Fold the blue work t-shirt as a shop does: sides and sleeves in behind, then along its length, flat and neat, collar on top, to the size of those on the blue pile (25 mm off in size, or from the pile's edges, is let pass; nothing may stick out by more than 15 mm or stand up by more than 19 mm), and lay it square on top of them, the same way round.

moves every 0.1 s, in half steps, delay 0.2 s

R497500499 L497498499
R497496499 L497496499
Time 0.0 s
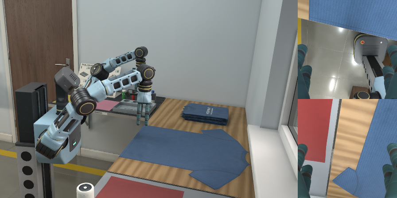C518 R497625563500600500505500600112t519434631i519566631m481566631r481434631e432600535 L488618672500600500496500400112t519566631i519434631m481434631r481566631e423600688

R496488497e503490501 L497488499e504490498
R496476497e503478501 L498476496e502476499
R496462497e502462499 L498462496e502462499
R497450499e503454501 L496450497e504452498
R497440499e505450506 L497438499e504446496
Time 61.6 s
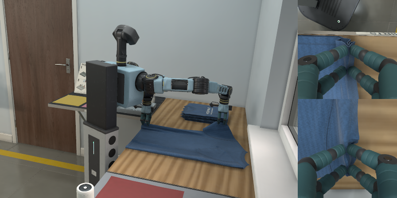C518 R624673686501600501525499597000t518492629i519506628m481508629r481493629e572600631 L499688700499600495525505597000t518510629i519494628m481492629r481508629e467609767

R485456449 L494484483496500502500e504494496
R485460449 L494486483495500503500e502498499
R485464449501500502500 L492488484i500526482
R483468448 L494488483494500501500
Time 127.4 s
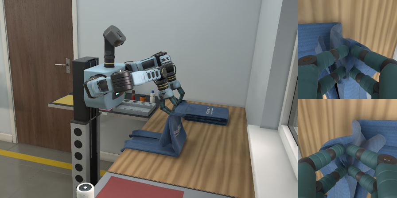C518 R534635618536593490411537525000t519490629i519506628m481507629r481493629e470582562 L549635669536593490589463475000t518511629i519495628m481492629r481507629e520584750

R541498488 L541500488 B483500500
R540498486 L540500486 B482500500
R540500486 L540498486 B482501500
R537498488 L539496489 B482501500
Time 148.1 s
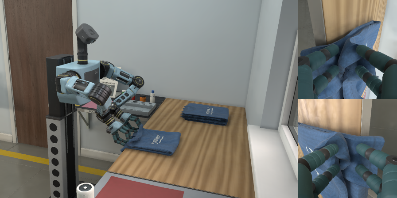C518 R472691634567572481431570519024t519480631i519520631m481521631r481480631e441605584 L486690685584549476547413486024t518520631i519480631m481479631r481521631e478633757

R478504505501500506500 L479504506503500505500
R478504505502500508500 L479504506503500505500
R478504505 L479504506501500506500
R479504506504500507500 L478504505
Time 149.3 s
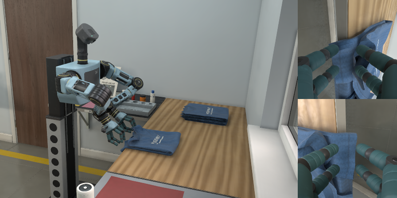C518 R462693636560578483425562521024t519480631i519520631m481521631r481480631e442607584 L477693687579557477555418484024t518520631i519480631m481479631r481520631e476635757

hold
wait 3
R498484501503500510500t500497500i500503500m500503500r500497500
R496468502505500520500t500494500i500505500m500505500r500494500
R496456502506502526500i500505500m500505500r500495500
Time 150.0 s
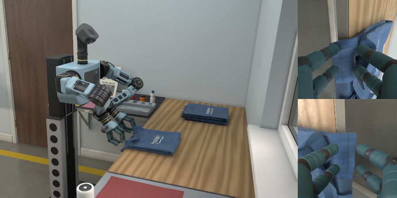C518 R462693637559579483424562522024t519480631i519520631m481521631r481480631e441607584 L477693687579557477555418484024t518520631i519480631m481479631r481520631e476636757

R499456503507500528500t500495500i500505500m500505500r500495500
R502458504507500528500t500496500i500505500m500504500r500496500
R505462502508500529500t500495500i500506500m500506500r500494500
R508466503508500529500t500496500e478460487
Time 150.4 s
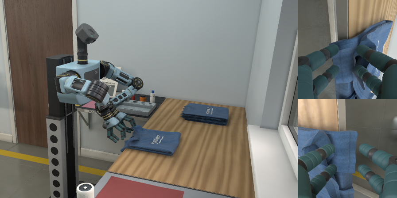C518 R462687637549586485417551524035t519474631i519525631m481525631r481475631e438600580 L477693687579557477555418484024t518520631i519480631m481479631r481520631e476636757

R512468501510500529500t500495500i500505500m500506500r500494500e478462487
R514472502509500527500t500496500i500505500
R519474502509500527500t500495500i500506500m500506500r500494500
R521480501508500529500t500496500i500505500
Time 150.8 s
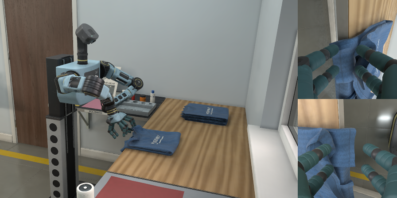C518 R463682637534594490410535526046t519469631i519531631m481531631r481469631e434593577 L477693687579557477555418484024t518520631i519480631m481479631r481520631e476636757

R525484501508500529500t500495500i500505500m500506500r500494500
R527488500508500529500t500495500i500505500m500505500r500495500
R529492499507500528500t500495500i500505500m500505500r500495500
R531494500507500528500t500495500i500505500m500505500r500495500
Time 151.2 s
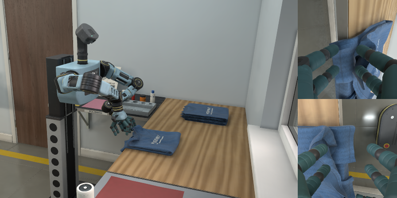C518 R466678637518598495406518527057t519463631i519537631m481536631r481464631e432590576 L477693687579557477555418484024t518520631i519480631m481479631r481520631e476636757

R535496498509500527500
R538498496506500521500
R540498491
R540498491503500505500
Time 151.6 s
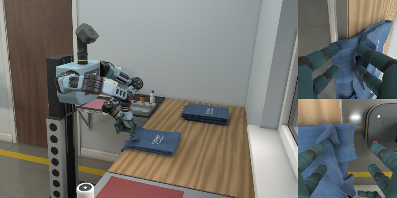C518 R471677637501600499404501528068t519458631i519542631m481542631r481458631e434592578 L477693687579557477555418484024t518520631i519480631m481479631r481520631e476636757

R539500489502500504500
R535504489502500504500
R531508491502500504500
R528512493502500504500
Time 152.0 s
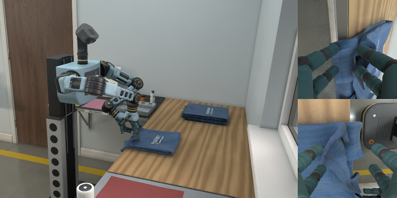C518 R478677636494600502404494528069t519457631i519542631m481543631r481457631e436594580 L477693687579557477555418484024t518520631i519480631m481479631r481520631e476636757

R523514493500500504500
R520516495500500504500
R515520495500500504500
R512522496502500504500
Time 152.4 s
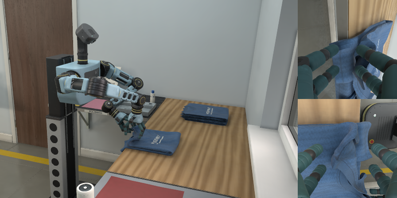C518 R484679634491600503404491527069t519457631i519542631m481543631r481457631e439596581 L477693687579557477555418484024t518520631i519480631m481479631r481520631e476636757

R508526498
R504530498502500504500
R502532499
R498524501
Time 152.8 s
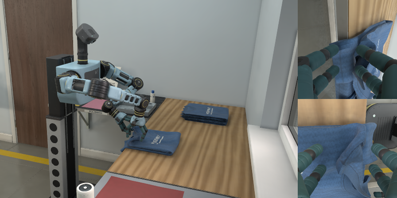C518 R486682633489599503405488527069t519457631i519542631m481543631r481457631e440599583 L477693687579557477555418484024t518520631i519480631m481479631r481520631e476636757

hold
R498502501500500500500
hold
hold
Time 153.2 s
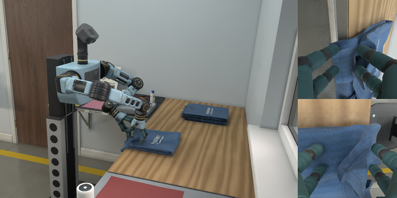C518 R486687633487599504405487527069t519457631i519542631m481543631r481457631e441602584 L477693687579557477555418484024t518520631i519480631m481479631r481520631e476636757

hold
R489500501
R479500504
R473500505
R471498505
R472500507
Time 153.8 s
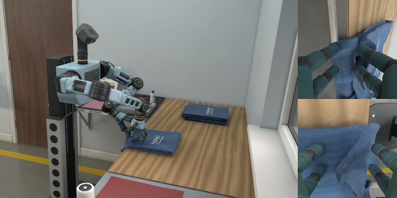C518 R486687633487599504405487527069t519457631i519542631m481543631r481457631e441601584 L477693687579557477555418484024t518520631i519480631m481479631r481520631e476636757

R472500507e496490496
R472500507
R473500505
R471500505
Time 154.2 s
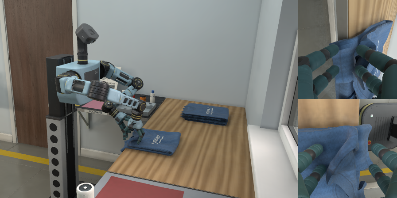C518 R481687635487599504405487527069t519457631i519542631m481543631r481457631e440601582 L477693687579557477555418484024t518520631i519480631m481479631r481520631e476636757

R471500505
R474500506
R476500505
R476500505
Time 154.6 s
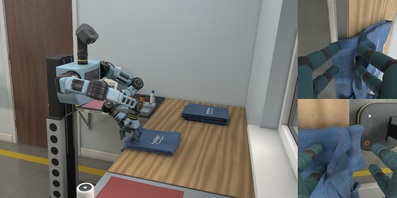C518 R476687635487599504405487527069t519457631i519542631m481543631r481457631e439599581 L477693687579557477555418484024t518520631i519480631m481479631r481520631e476636757

R475500504499500498500
R475500504
R475500504
R476500505499500498500
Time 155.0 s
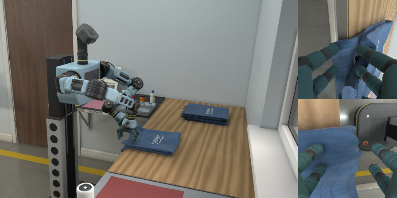C518 R473688636487599504405487527069t519457631i519542631m481543631r481457631e438599580 L477693687579557477555418484024t518520631i519480631m481479631r481520631e476636757

R478500505
R478500505
R475500504499500498500
R475500504
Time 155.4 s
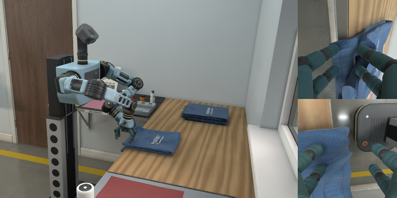C518 R469688637489599503405488527069t519457631i519542631m481543631r481457631e437598579 L477693687579557477555418484024t518520631i519480631m481479631r481520631e476636757

R475500504
R476502505501500497500
R477502507
R477504507
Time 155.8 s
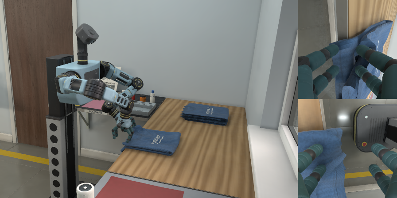C518 R465688638490599503404489527069t519457631i519542631m481543631r481457631e436598578 L477693687579557477555418484024t518520631i519480631m481479631r481520631e476636757

R477504507499500498500
R476504505
R476504505498500496500
R476504505
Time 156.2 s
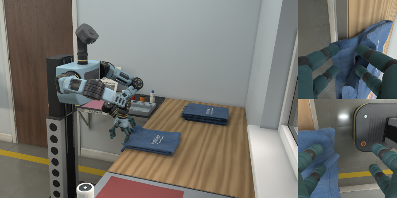C518 R461689639491600503404491527069t519457631i519542631m481543631r481457631e435598578 L477693687579557477555418484024t518520631i519480631m481479631r481520631e476636757

R479504506
R479504506499500498500
R479502506
R482502505
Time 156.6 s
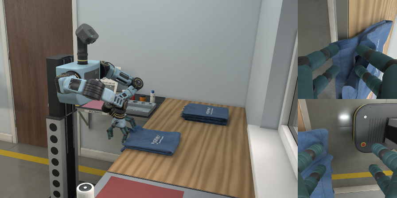C518 R458689640493600502404492528069t519457631i519542631m481543631r481457631e435598577 L477693687579557477555418484024t518520631i519480631m481479631r481520631e476636757

R490500503
hold
hold
R498496501502500499500 L488500504498500496500t500502500i500498500m500499500r500502500
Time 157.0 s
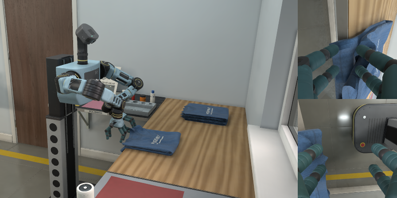C518 R455690641493600502404493527069t519457631i519542631m481543631r481457631e435598577 L477693687579557477555418484024t518520631i519480631m481479631r481520631e476636757

R497494499503502496500t500501500m500499500r500501500 L476502510498500492500t500504500i500497500m500497500r500503500e487520502
R496486497506502495500 L466504513496500488500i500497500r500503500e480532501
R495480494510502493500i500499500 L464504514497500486500t500504500i500496500m500496500r500504500e477536503
R493474490513500491500 L464504514495500487500e476536501
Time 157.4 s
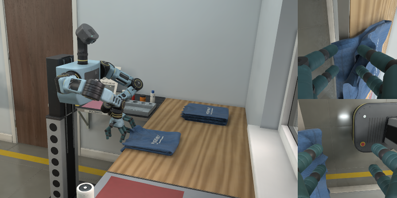C518 R455689640494600503404494528069t519457631i519542631m481543631r481457631e435598577 L475693688580555477553417485028t518523631i519478631m481478631r481522631e476637757

R494470488515500490500t500501500 L467504514495500487500t500503500i500496500m500496500r500504500e475534504
R495466482517502489500t500505500i500493500m500494500r500506500 L479504520496498484500e474530515
R496466479519502488500t500501500i500499500m500499500r500500499 L494502528495498480500t500503500i500496500m500496500r500504500e471522526
R496466475519502488500t500504500i500494500m500494500r500506500 L506502533495496478500e468518539
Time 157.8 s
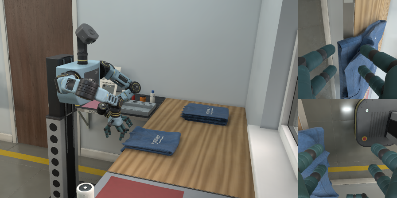C518 R455685639499599510404497528067t519458631i519542631m481542631r481458631e429596572 L469694690584548475546412487036t518526631i519474631m481474631r481526631e472643758

R497468472521502487500t500499500i500501500m500501500r500499500 L509502536495496478500t500504500i500496500m500496500r500504500e467514541
R500468469521502487500r500500501 L511502535495496478500e467512541
R501470466521502487500t500499500m500501500r500499500e406524460 L511502535495496478500t500504500i500496500m500496500r500504500e467510541
R502472463518502487500i500501500e405528467 L511502535495496478500e466510540
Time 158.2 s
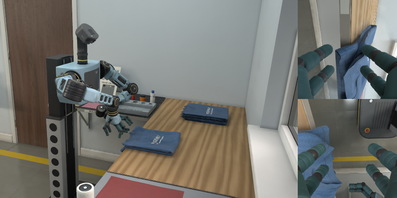C518 R454679635507597522404500529061t519461631i519538631m481538631r481461631e416596564 L470694696590537476536407490043t518530631i519470631m481471631r481530631e467646763

R504474460518502487500t500501500i500499500m500499500 L512502537495496478500t500503500i500496500m500496500r500504500e465508538
R505476457518502487500i500499500r500501500 L512500537495496478500e466508535
R507476456519500488500i500498500 L512500537495496478500t500504500i500496500m500496500r500504500e467506532
R506480459515500490500t500501500i500499500 L511500535495496478500e466506531
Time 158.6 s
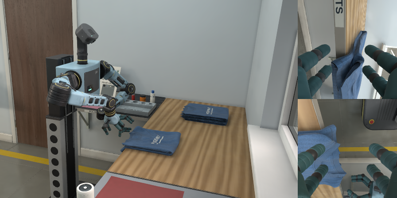C518 R455675629515593532405504530062t519460631i519539631m481539631r481461631e400600558 L473694701594525477524403494050t518533631i519467631m481467631r481533631e461648770

R504484464513502491500 L510502538495496478500t500504500i500496500m500496500r500504500e467506528
R504490473510502493500 L512502537494496479500e468506525
R502492481 L511502535495496480500e469504523
L507500523497498486500e479504515
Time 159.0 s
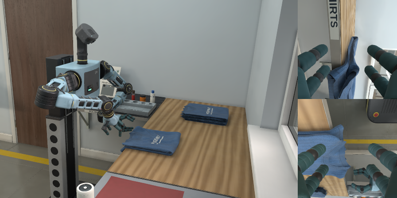C518 R456671622520589541405507531060t519461631i519538631m481539631r481461631e386603556 L475694707597512479511401497058t518537631i519463631m481463631r481537631e455649775

L503500514498498492500
hold
hold
L498500501
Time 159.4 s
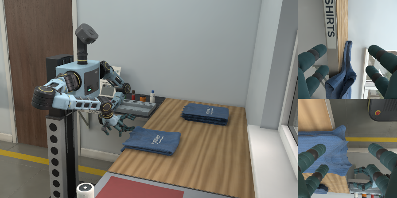C518 R457671620522588542406508532060t519461631i519538631m481539631r481461631e383604556 L476694711598504480504400499060t518538631i519462631m481462631r481538631e452650778

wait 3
R500502504502498499500
R502504508504496496500
R505508518507492492500
R507512528511488486500
R508518538516486478500
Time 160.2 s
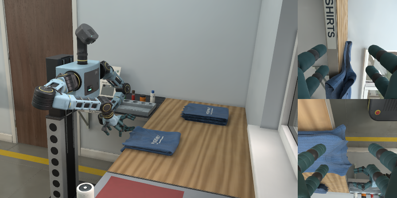C518 R457671620522588543405508531060t519461631i519538631m481539631r481461631e383605556 L476694711598504481504400499060t518538631i519462631m481462631r481538631e451650778

R510522546519482470500e504520500 Le499500498
R512522555522482464500e503524501
R512522559523482457500e504530503
R513520561527484451500e504532503
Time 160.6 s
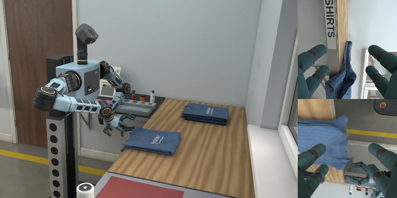C518 R459674626527581552404516524060t519461631i519538631m481539631r481461631e384606556 L476694711598504481504400499060t518538631i519462631m481462631r481538631e451650778

R510518560526488444500e503538505
R509516554523494439500e496542504
R507512546519502436500e495542507
R504510534514510435500e490546507
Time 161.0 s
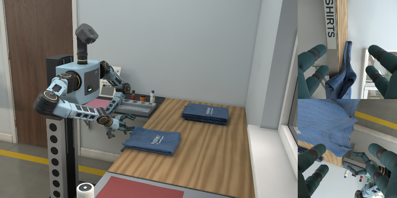C518 R462677636540564565409538519060t519461631i519538631m481539631r481461631e385611556 L476694711598504481504400499060t518538631i519462631m481462631r481538631e451650778

R497508520509518433500e485548510
R490508503501528435500e475550513
R484508486493538438500e471548513
R477508471487544444500e467546514
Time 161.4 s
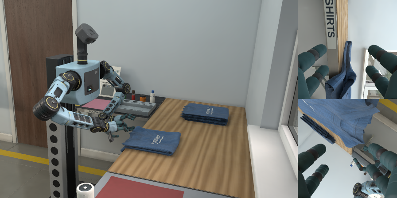C518 R464678643562539568430566525060t519461631i519538631m481539631r481461631e384618558 L476694711598504481504400499060t518538631i519462631m481462631r481538631e451650778

R467512456479550450500e463542516
R457514446473554460500e460538518
R449514439468554467500e457532517
R442514435465554475500e457526517
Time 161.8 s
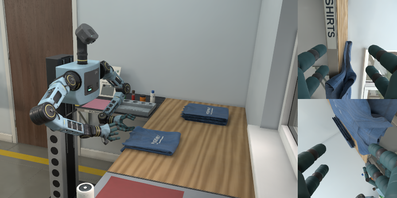C518 R461679639585518550463587533060t519461631i519538631m481539631r481461631e379626560 L476694711598504481504400499060t518538631i519462631m481462631r481538631e451650778

R438514435462552483500e457522517
R435512439463548489500e461516515
R438510444466542495500e464512514
R444506452471536497500e468508512
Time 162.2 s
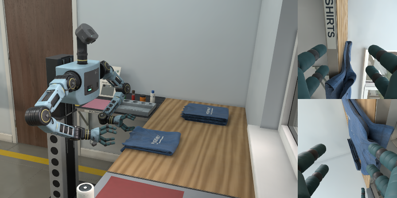C518 R452682627598510519486597522060t519461631i519538631m481539631r481461631e372630563 L476694711598504481504400499060t518538631i519462631m481462631r481538631e451650778

R454504463477528498500
R467504474484520499500
R479502486489512501500
hold
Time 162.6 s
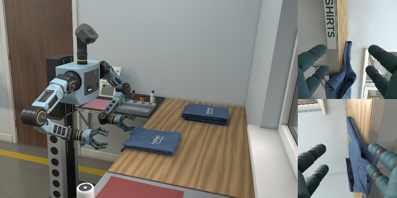C518 R443683619600509497491599508060t519462631i519538631m481539631r481461631e366631565 L476694711598504481504400499060t518538631i519462631m481462631r481538631e451650778

hold
hold
hold
hold
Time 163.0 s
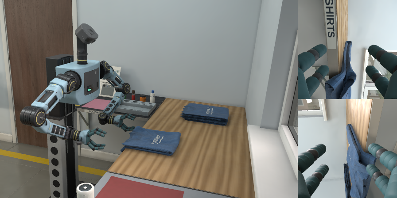C518 R440683616599509490491600502060t519462631i519538631m481539631r481461631e365632565 L476694711598504481504400499060t518538631i519462631m481462631r481538631e451650778

R504504498499500498500 L502500499
R513510498 L504500496500502500500e493502504
R525520496500500496500 L510500493e491502505
R538528494500500496500 L514502488499504498500e491502505
R546534494500500496500 L520502486
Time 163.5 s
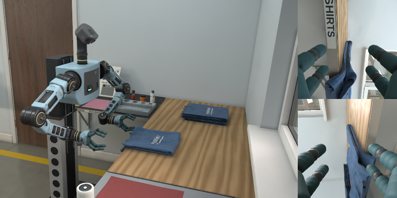C518 R441684616599508490492600502060t519462631i519538631m481539631r481461631e365632565 L477694711598504480504400499060t518538631i519462631m481462631r481538631e451650778

R552534496498500496500 L520502483500506496500
R551532499498498496500 L522502482501506497500
R550528502497498495500 L522502482499506498500
R547524505 L522502482499506498500
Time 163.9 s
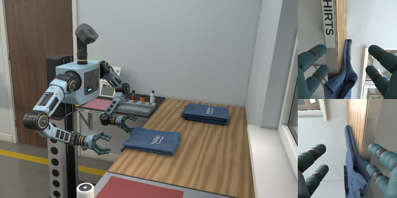C518 R449690615599505489495600502060t519462631i519538631m481539631r481461631e367638568 L480694708597502478502400499060t518538631i519462631m481462631r481538631e450650779

R545520509499500494500 L522502482499506498500
R541516511 L520502483499506498500
R538510512500498496500 L520502486499506498500
R528506511498498496500 L514502488
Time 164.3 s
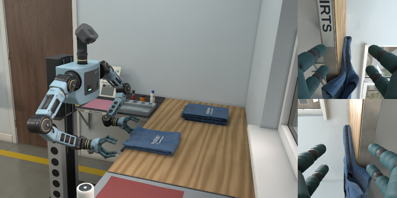C518 R457694616599501490499600501060t519462631i519538631m481539631r481461631e370644571 L484695705597501475501400500060t518538631i519462631m481462631r481538631e452650777

R518502509 L512500492
hold
R502500504
hold
